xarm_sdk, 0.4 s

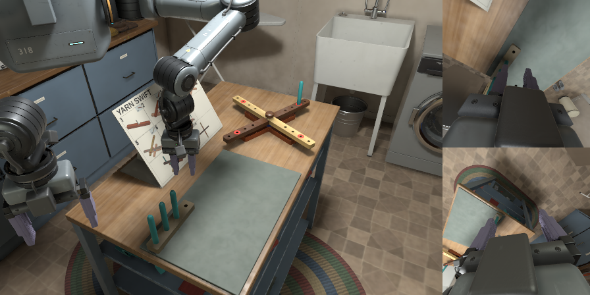R 660 -10 332, 0 0 -100, 0 -100 0, 94. L 416 265 176, -1 0 -100, 41 91 0, 36. Base. Camera 1119 132 789, -75 26 -61, 35 94 -3
right.set_servo_cartesian([659.9, -10.1, 331.9, 180.0, -0.1, 0.0])
right.set_gripper_position(850)
left.set_servo_cartesian([415.8, 265.0, 175.9, -179.9, -0.3, 156.1])
left.set_gripper_position(322)
base.move(0.0, 0.0, 0.0)

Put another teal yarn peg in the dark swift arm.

right.set_servo_cartesian([659.6, -10.1, 332.1, 180.0, 0.0, 0.0])
left.set_servo_cartesian([443.9, 214.9, 161.6, -179.9, -0.2, 156.0])
base.move(-0.1, 0.0, 0.0)
